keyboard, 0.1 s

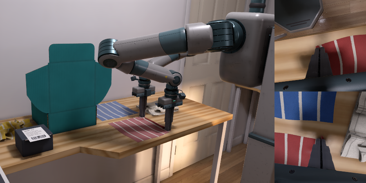R 59 533 1400, 0 100 -1, 79 0 62, 2. L 186 533 1234, 0 100 1, -79 1 -61, 2. Base. Camera 547, 2 27 96, 100 -6 0

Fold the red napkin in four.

R> x2 L> x2
